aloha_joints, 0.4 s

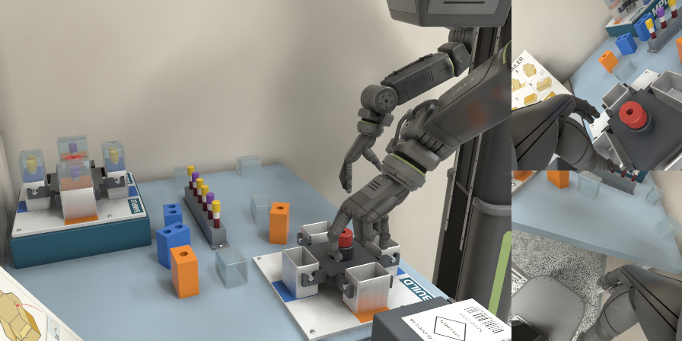R joints -51 12 -14 120 3 -51 22, 118 -128 838, -39 22 -90, 92 1 -39, 81, tips 13 -10 103, 18 89 104, 3 90 105, -11 90 102, -24 88 86. L joints -6 79 -69 130 -24 -64 116, 231 323 918, -1 1 -100, -95 -32 0, 67, tips 12 1 105, 20 -78 106, 5 -78 106, -8 -36 48, -18 -34 44. Torso joints 919. Base. Camera 383 956 1287, 1 -93 -36, -100 -1 0
[-0.103, 1.379, -1.210, 2.271, -0.415, -1.109, 2.023, 0.83, 0.012, 0.001, 0.105, 0.020, -0.078, 0.106, 0.005, -0.078, 0.106, -0.008, -0.036, 0.048, -0.018, -0.034, 0.044, -0.896, 0.208, -0.238, 2.095, 0.053, -0.891, 0.379, 1.00, 0.013, -0.010, 0.103, 0.018, 0.089, 0.104, 0.003, 0.090, 0.105, -0.011, 0.090, 0.102, -0.024, 0.088, 0.086, 0.919, 0.000, 0.000, 0.000]

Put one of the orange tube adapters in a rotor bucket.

[0.058, 1.144, -1.182, 2.312, -0.255, -1.183, 1.599, 0.88, 0.012, 0.002, 0.105, 0.020, -0.081, 0.106, 0.005, -0.081, 0.105, -0.008, -0.034, 0.054, -0.018, -0.033, 0.048, -0.896, 0.208, -0.238, 2.095, 0.053, -0.891, 0.379, 1.00, 0.013, -0.010, 0.103, 0.018, 0.089, 0.104, 0.003, 0.090, 0.105, -0.011, 0.090, 0.102, -0.024, 0.088, 0.086, 0.919, 0.000, 0.000, 0.000]
